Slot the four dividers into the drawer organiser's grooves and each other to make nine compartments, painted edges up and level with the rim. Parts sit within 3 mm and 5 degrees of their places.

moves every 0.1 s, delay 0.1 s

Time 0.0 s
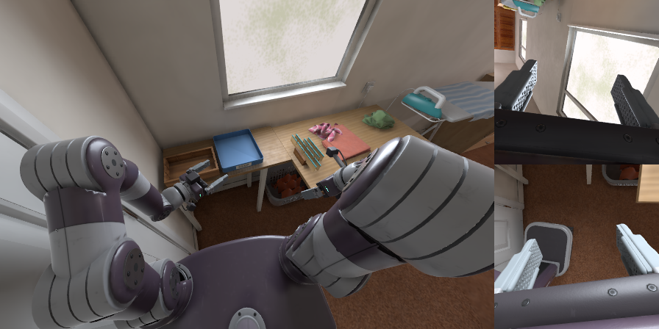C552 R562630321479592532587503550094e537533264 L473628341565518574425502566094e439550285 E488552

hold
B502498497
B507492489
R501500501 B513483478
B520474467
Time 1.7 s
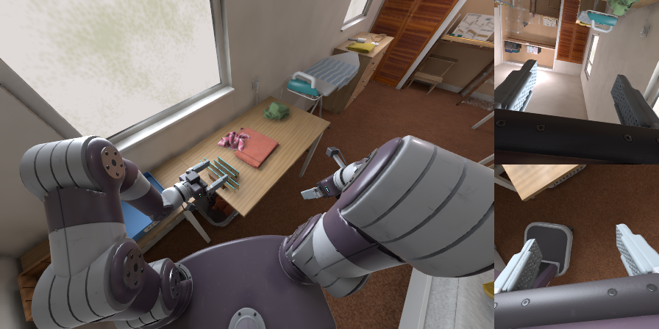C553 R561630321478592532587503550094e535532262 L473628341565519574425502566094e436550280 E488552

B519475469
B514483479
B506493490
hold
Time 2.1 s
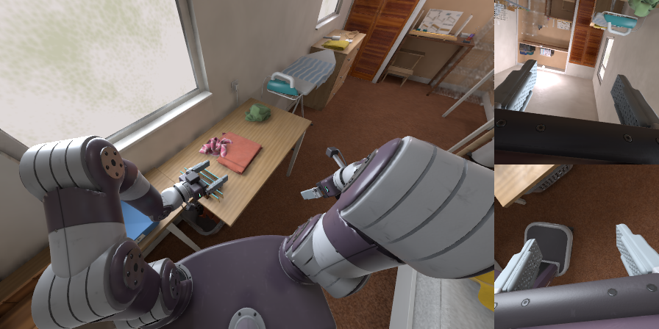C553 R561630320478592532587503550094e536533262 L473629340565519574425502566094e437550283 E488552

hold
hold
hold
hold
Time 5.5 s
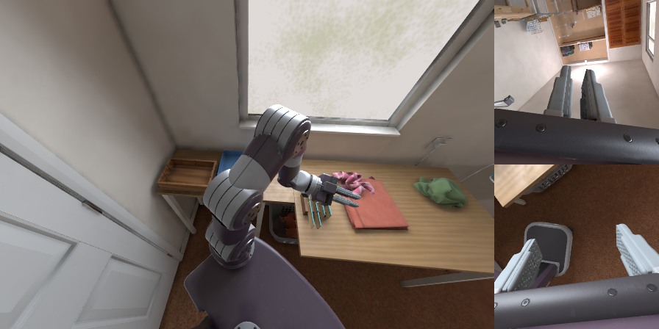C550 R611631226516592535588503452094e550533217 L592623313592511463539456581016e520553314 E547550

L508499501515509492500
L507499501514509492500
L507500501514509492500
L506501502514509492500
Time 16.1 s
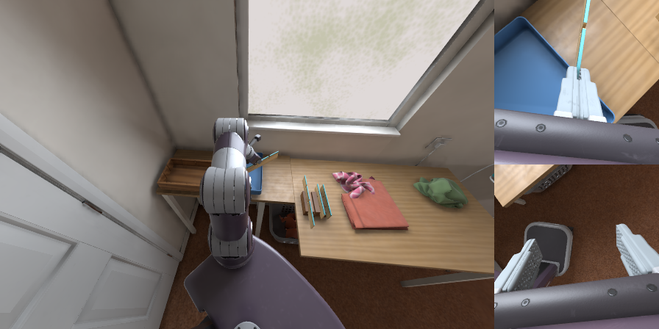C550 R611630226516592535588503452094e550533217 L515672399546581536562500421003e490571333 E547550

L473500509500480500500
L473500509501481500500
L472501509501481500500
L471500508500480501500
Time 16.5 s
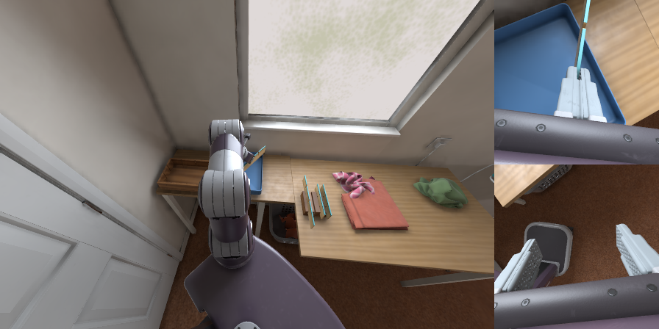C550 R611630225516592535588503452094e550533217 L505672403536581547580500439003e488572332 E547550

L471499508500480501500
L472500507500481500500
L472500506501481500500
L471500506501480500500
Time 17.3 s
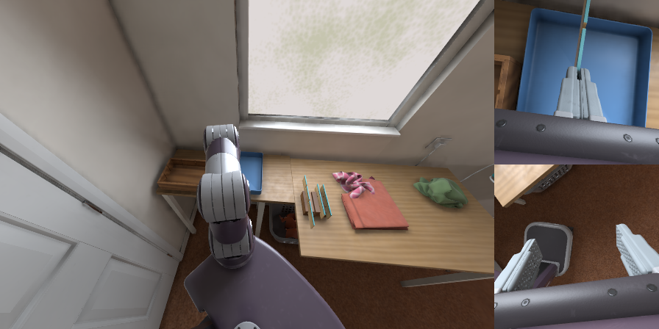C550 R611630225516592535588503452094e550533217 L478673409502581559600500496003e484575329 E547550

L470500503500480500500
L472499502500481500500
L483499501500489501500
L495499501501496501500
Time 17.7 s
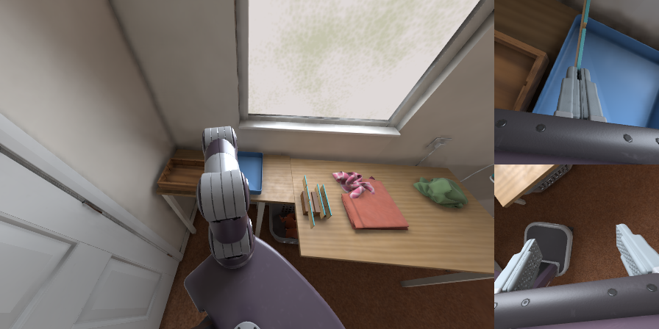C550 R611630225516592535588503452094e550533217 L466674410486581557597500524003e483577330 E547550

hold
L501499499
hold
L498499499500499500500
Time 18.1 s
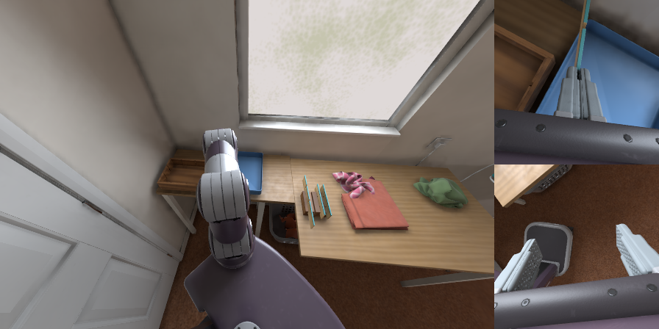C550 R611630226516592535588503452094e550533217 L466674410485581557597500525003e483577330 E547550

L488499500500492500500
L477500501500485500500
L471500501500481500500
L470500500500480500500
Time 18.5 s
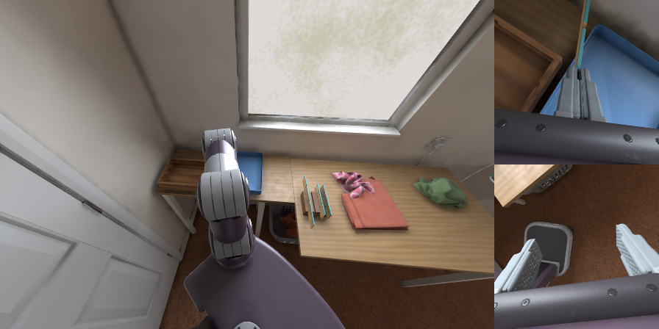C550 R611630226516592535588503452094e550533217 L459674411477581554592500539003e482579331 E547550

L470500499500480500500
L469500499500480500500
L469500498500480500500
L470500498501481501500
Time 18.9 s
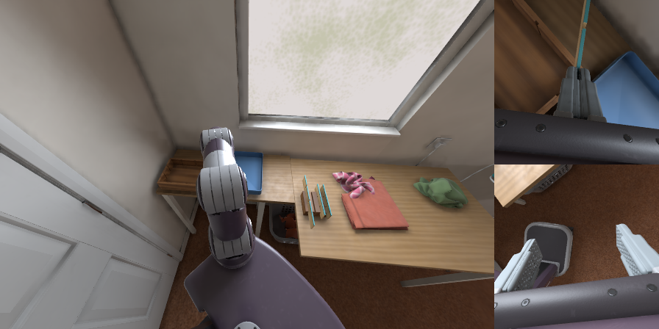C550 R611630226516592535588503452094e550533217 L448675411464581546579500561003e480580334 E547550

L469500497500480501500
L470499497500480500500
L470500496500480500500
L470500496501480501500
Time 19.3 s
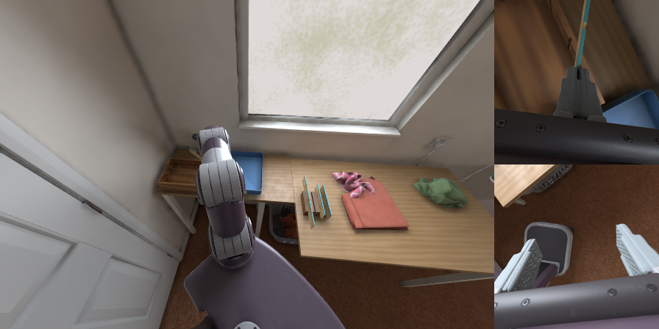C550 R611630225516592535588503452094e550533216 L433675410452581533556500583003e476585340 E547550

L470501495501481501500
L470502494500481500500
L470503494500480500500
L471505495500481500500
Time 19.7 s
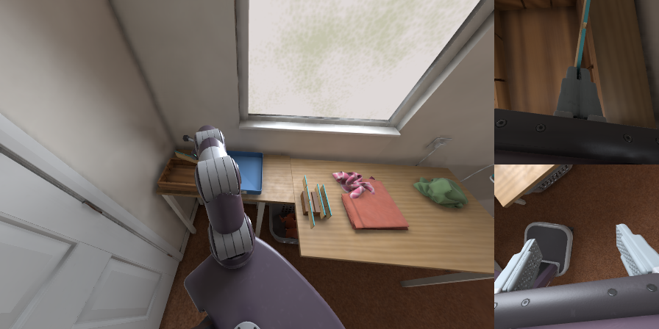C550 R611630225516592535588503452094e550533217 L422677408445581520533500594003e472589343 E547550

L476506496500484501500
L482505496500488501500
L490502497
L497500499501498500500
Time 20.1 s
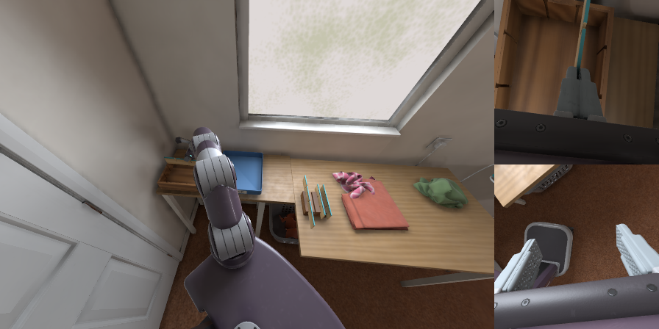C550 R612630225516592535588503452094e551533216 L412679406442581505509500600003e467597347 E547550

hold
hold
hold
hold
hold
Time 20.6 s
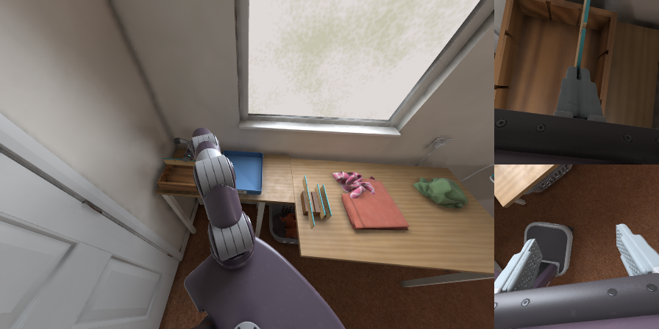C550 R612630225516592535588503452094e551533216 L411680406442581505508500600003e467597348 E547550

L501498498
hold
hold
L500498500
hold
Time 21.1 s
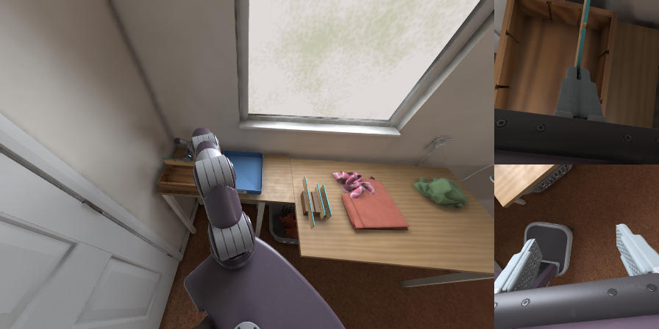C550 R612630225516592535588503452094e551533216 L411680406442581505508500600003e467597348 E547550

L501500499
L502502497499500500500
L502503497
L502504498
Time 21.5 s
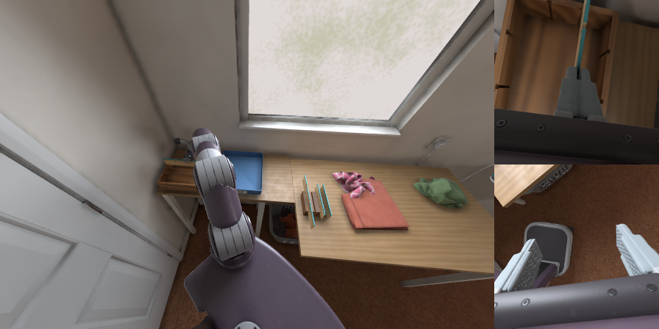C550 R612630225516592535588503452094e551533216 L411681405442581504508500600003e467598348 E547550

L501505499
L501505499
L500504499
L501504499
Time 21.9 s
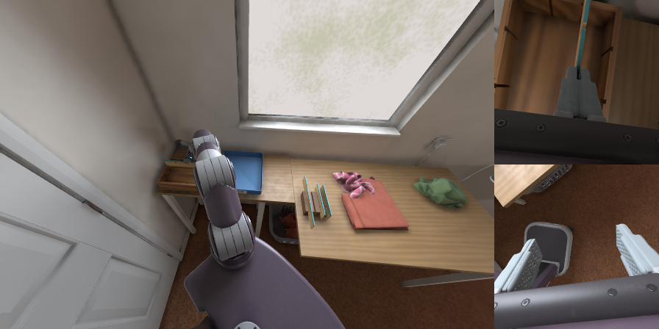C550 R612630225516592535588503452094e551533216 L411683405442581504508501600003e467599348 E547550

L501504499
L501505499
L500505499
L500505499
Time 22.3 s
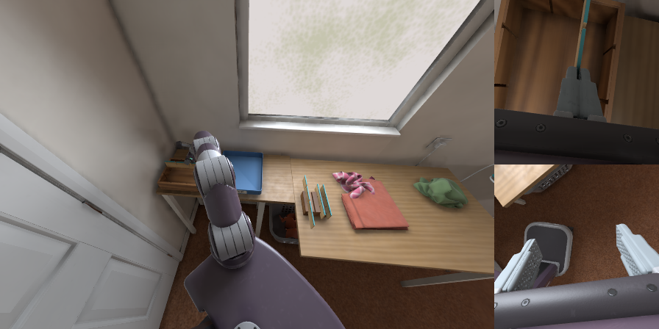C550 R612630225516592535588503452094e551533216 L411685405442581504508501600003e467601349 E547550

L500503499
hold
hold
L501506500
L501513500
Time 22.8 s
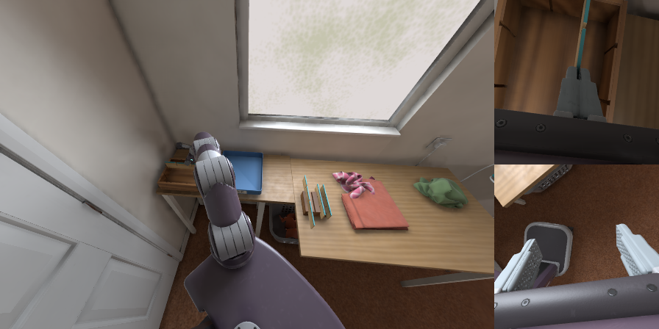C550 R612630225516592535588503452094e551533216 L411687405442581504508500600003e466603349 E547550

L500518500
L500518499
L500514499
L500508499
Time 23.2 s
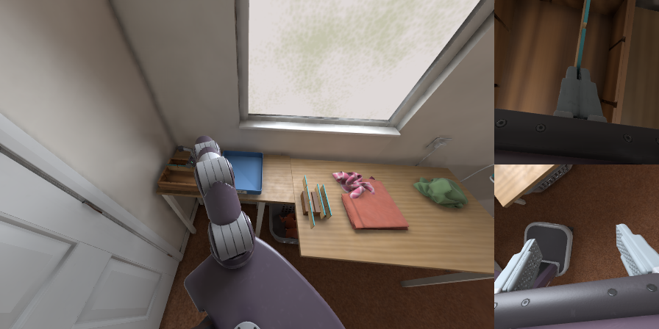C550 R611630225516592535588503452094e550533216 L411695405442581504508501600003e466609350 E547550

L500503500
hold
hold
hold
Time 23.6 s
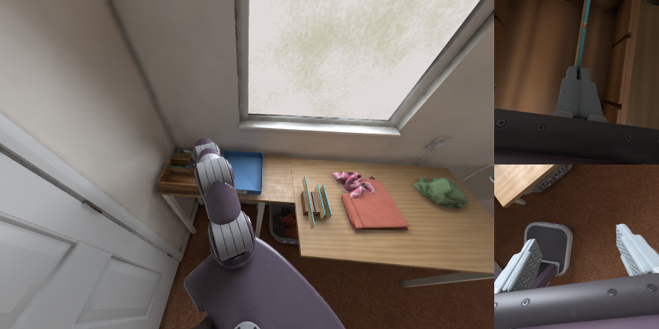C550 R611630226516592535588503452094e550533217 L411696405442581504508501600003e466610350 E547550

L501499499500500500515
L501499499500500500513
hold
hold
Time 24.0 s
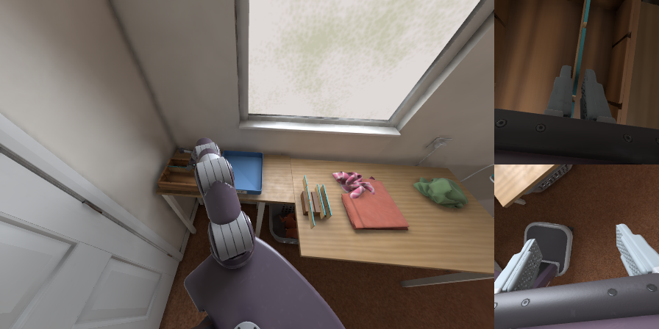C550 R612630225516592535588503452094e551533216 L411697405442581504508501600016e466610350 E547550

L500491499
L500479499
L510473501500502500500
L526477505500506501500
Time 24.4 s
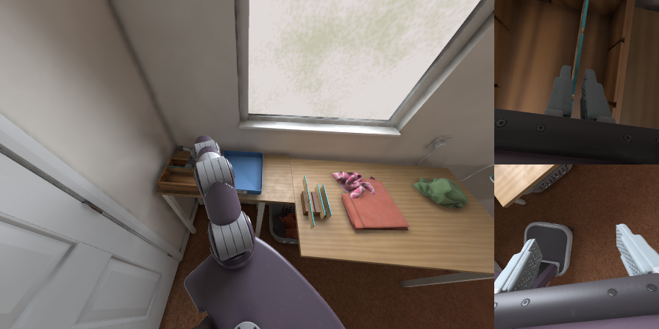C550 R612630225516592535588503452094e551533216 L413690405442581505509500600016e467604349 E547550

L541483508500509502500
L551488508500511501500
L555492507500513501500
L557495506500513501500
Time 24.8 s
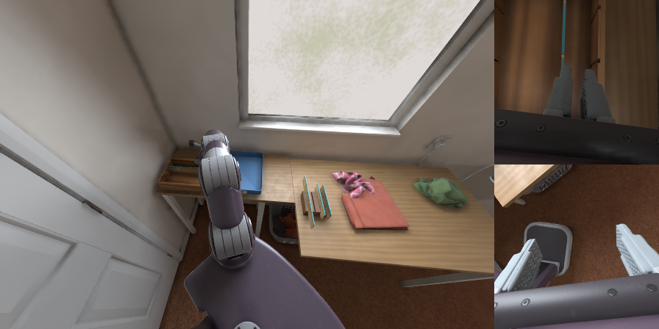C550 R612630225516592535588503452094e550533216 L432684409442580515525500597016e478595347 E547550

L557496504500513502500
L558496502500513502500
L558497499501513501500
L558497497501513501500
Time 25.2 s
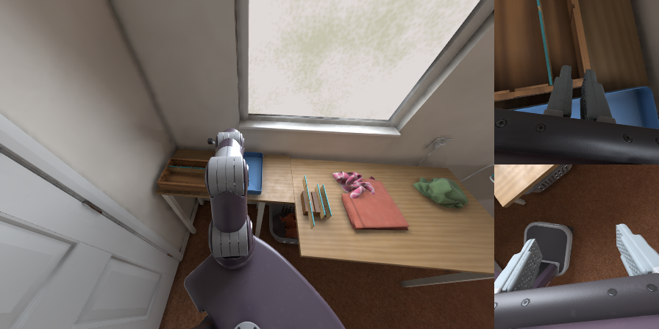C550 R611630225516592535588503452094e550533216 L456683411443578526543500590016e491591344 E547550

L558497495500513501500
L557497494500513501500
L557497492501514501500e525495484
L557496490501514501500e524495483
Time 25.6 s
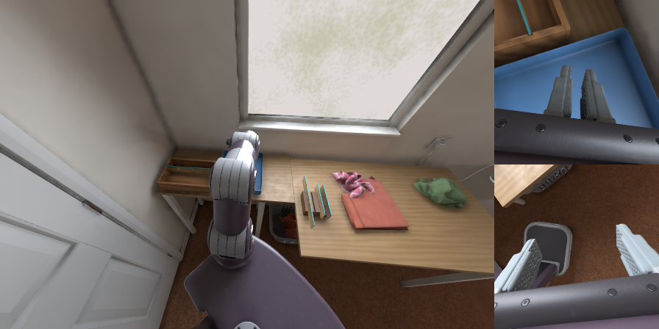C550 R611630225516592535588503452094e550533216 L480681409448576538560501580016e502588339 E547550

L557497487501513501500e524495483
L556497485501513501500e523495483
L555497483501514500500e521496482
L555496482501514500500e520495482
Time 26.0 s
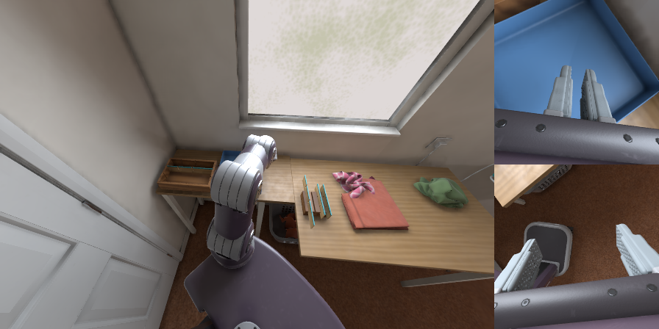C550 R611630225516592535588503452094e550533217 L501680404454575548572501569016e510587333 E547550

L555497480501514501500e520496482
L554497478501514501500e519497482
L553497476501514500500e518498481
L552496475501514500500e517497480
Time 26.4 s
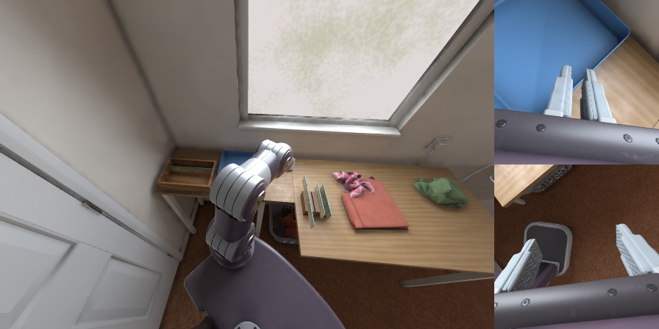C550 R611630226516592535588503452094e550533217 L527679395465573559586500551016e520585323 E547550

L551497472501514501500e516498480
L551497470502514500500e516498478
L549497469502514500500e515498478
L548496467501515500500e514498478
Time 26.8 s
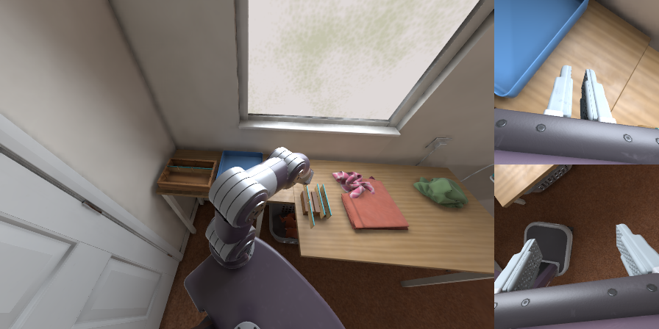C550 R611630226516592535588503452094e550533217 L548677383477571567595500532016e527584314 E547550

L546497465501515500500e512499478
L546497463502515500500e512500477
L544498462502516500500e511501478
L543500461501516500500e510502478
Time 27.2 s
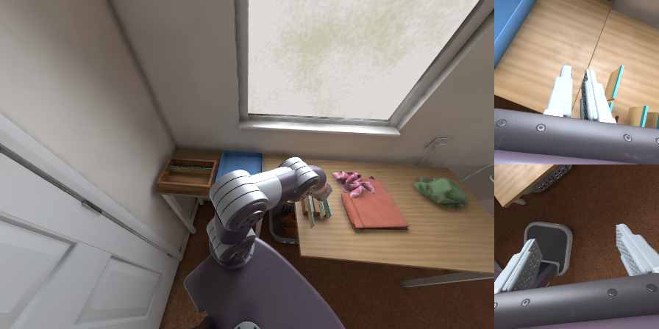C550 R611630226516592535588503452094e550533217 L568676368492568573599501510016e532584305 E547550

Re499500500 L537504464501514500500e509506481
L529507470501511500500
L518507480501508499500
L507504491
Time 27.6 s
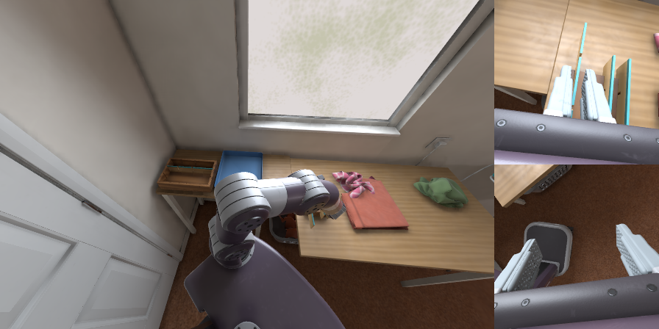C550 R611630226516592535588503452094e549533217 L580678357503567574600501495016e535586299 E547550

hold
hold
L499500500
hold
hold
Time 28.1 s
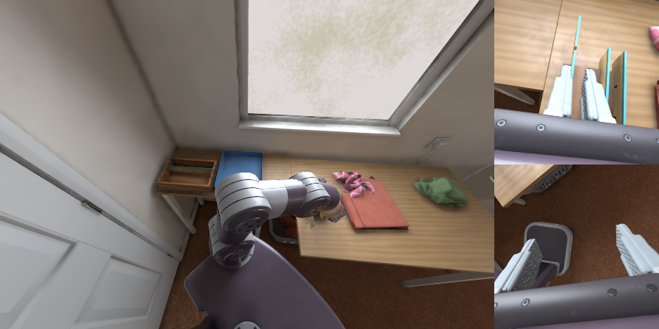C550 R611630226516592535588503452094e550533217 L581679356505567574600500493016e536587298 E547550

L499500500
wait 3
L497508502499500500500
L496516504
L497521503
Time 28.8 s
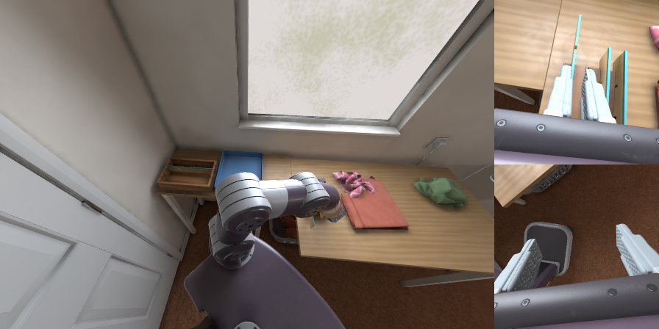C550 R611630226516592535588503452094e550533217 L580681356505568573600500493016e536589299 E547550

L499520500e510512504
L499515499
L500508499
L499503500
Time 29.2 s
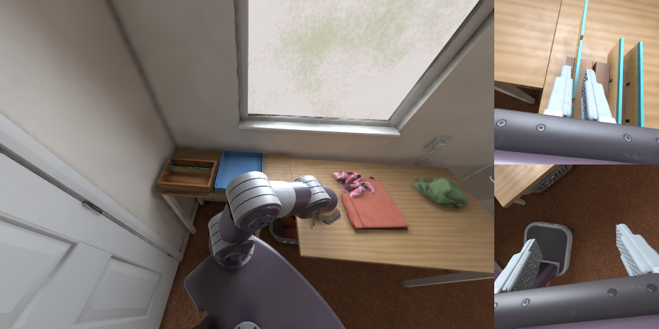C550 R611631226516592535588503452094e550533217 L579689357505568573600501493016e539594300 E547550

L499500500
hold
L499499500500500500484
hold
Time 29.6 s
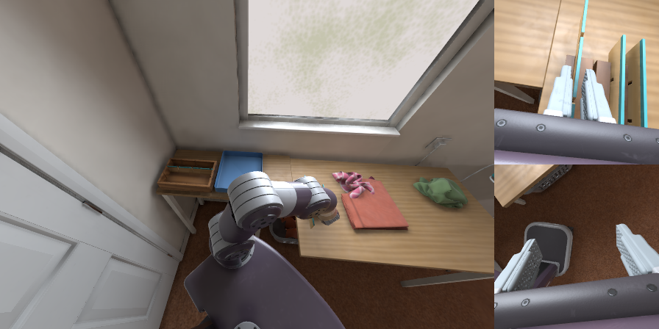C550 R611631226516592535588503452094e550533217 L580690357505568573600500493016e539594300 E547550

hold
hold
L500497499
L499489499
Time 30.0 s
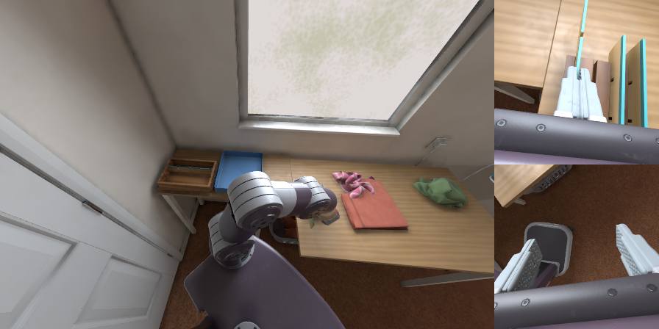C550 R611631226516592535588503452094e550533217 L579690357505568573600501493003e539594300 E547550

L499478500
L499466500
L497460502500499500500
L486465511500495501500
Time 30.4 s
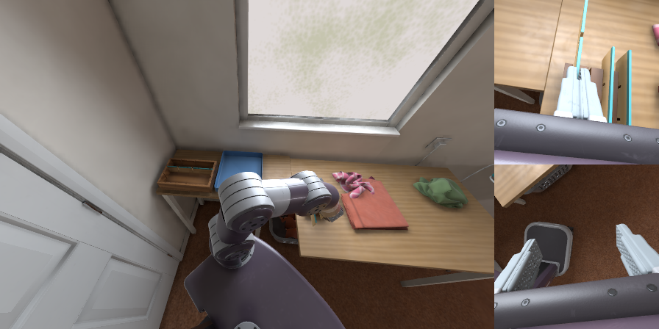C550 R611631226516592535588503452094e550533217 L579677357505568573600500493003e535584299 E547550

L474476523500491501500
L464488532500487500500
L457496536500485500500
L454499536500485500500
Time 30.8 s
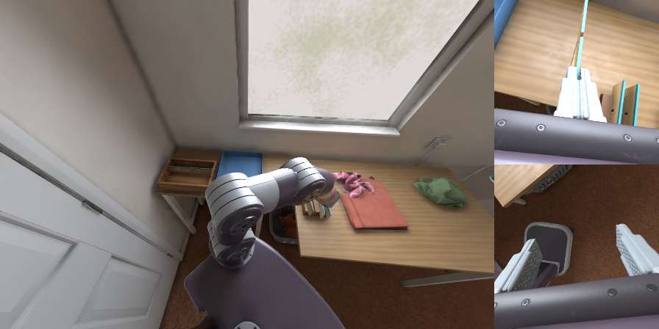C550 R611631226516592535588503452094e550533217 L566671369493568573600500510003e530579305 E547550

L452501533501485501500
L450501531501485501500
L449501529501485500500
L448501528500485500500e485503516
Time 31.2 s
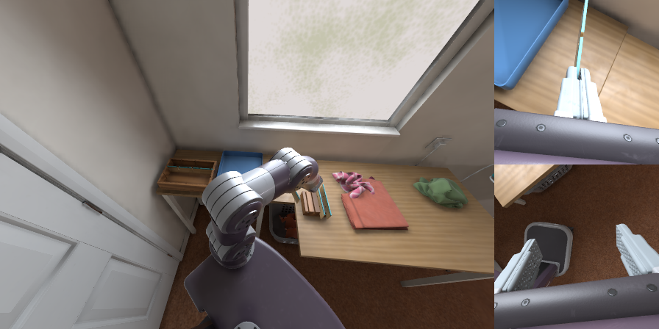C550 R611631226516592535588503452094e550533217 L548671380479568570596500528003e527579310 E547550

L447501526500485501500e484503517
L446501523501485501500e484503517
L446501521501486501500e484502516
L445501519500486500500e483503516
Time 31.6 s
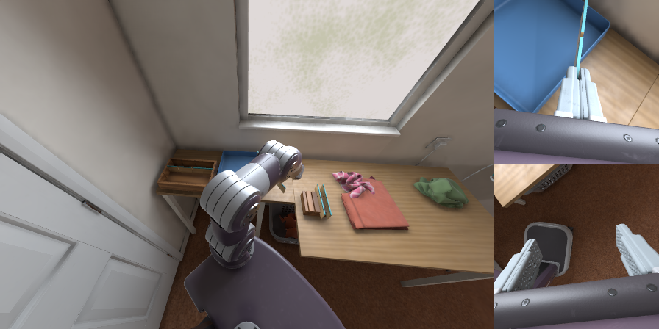C550 R611630226516592535588503452094e550533217 L526671391465568564588500548003e520579317 E547550

L444501517500486500500e482503516
L444501515501486501500e482504514
Re502498500 L443500513501486501500e481505514
L443500511501486501500
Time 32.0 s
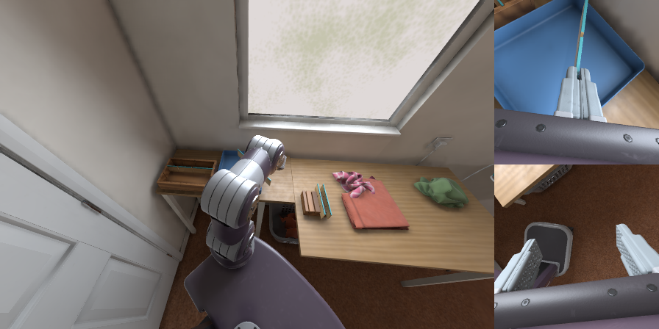C550 R611630225516592535588503452094e550533217 L500672398451568555575500566003e510580325 E547550

L443500509500486500500
L443501507500486500500
L442501505500486501500
L442501502501486501500
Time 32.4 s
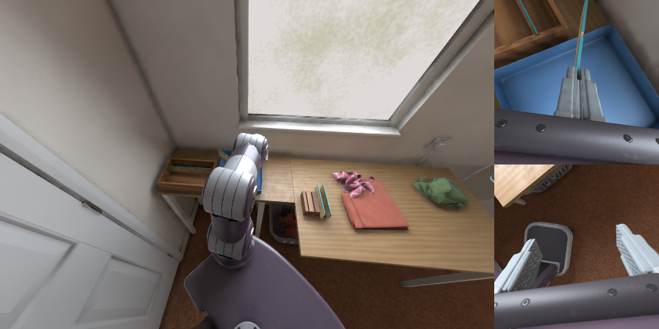C550 R611630226516592535588503452094e550533217 L476673402441568544560500580003e501582331 E547550

L442500500501486501500
L442500498500486501500
L442500496500486501500
L443500493500487500500
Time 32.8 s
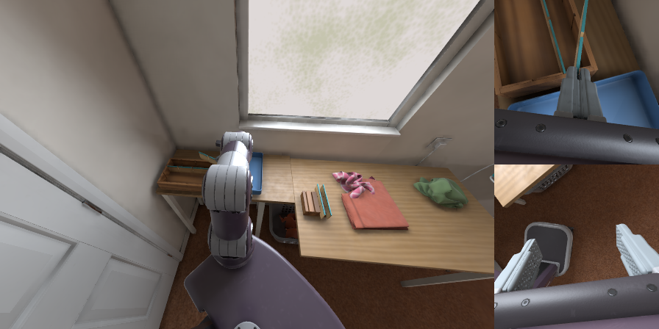C550 R611630226516592535588503452094e550533217 L455674401434568533545500589003e494584334 E547550

L443500492500487500500
L443501490500486501500
L444502487500486501500
L445503485501486501500
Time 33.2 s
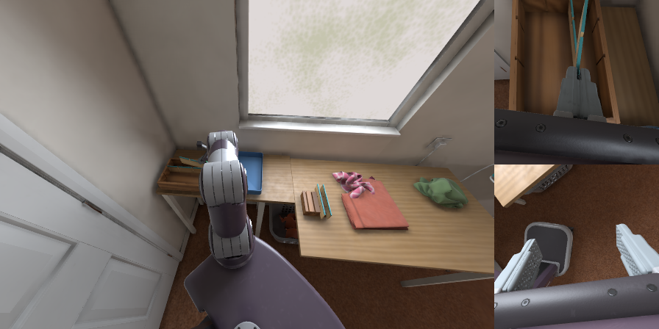C550 R611630225516592535588503452094e550533217 L431674398429568519527501596003e483586338 E547550

L447505484501487501500
L457508485500489501500
L469509489500492500500
L483506493
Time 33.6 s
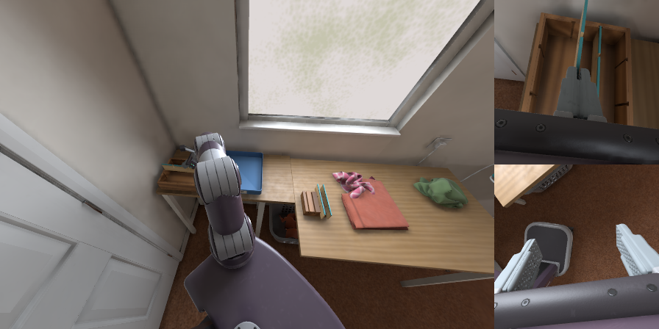C550 R612630225516592535588503452094e551533217 L410678392427568506509500600003e471592341 E547550

hold
hold
hold
hold
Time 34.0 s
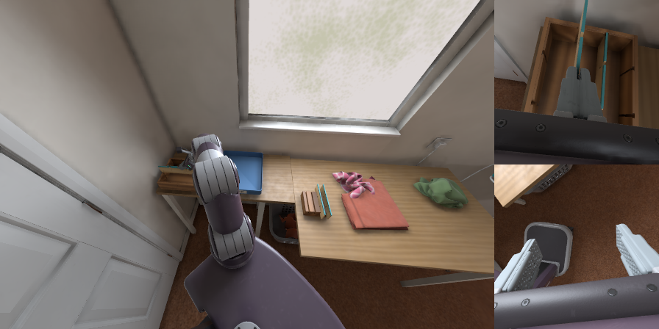C550 R612630225516592535588503452094e550533217 L409679391426567506508500600003e470592341 E547550

hold
hold
L501498499
hold
hold
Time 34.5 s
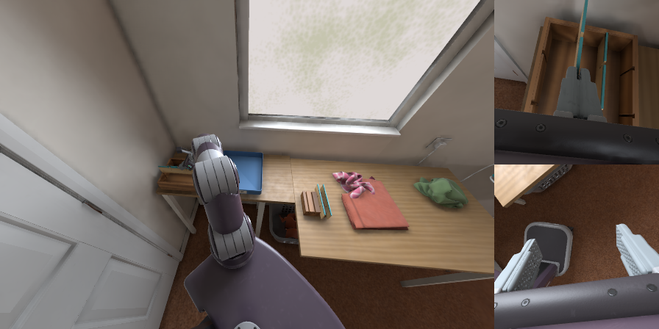C550 R612630225516592535588503452094e551533216 L409679391426568506508500600003e470592340 E547550

hold
L501499499
L502501499
L503503499
L503504498499499500500
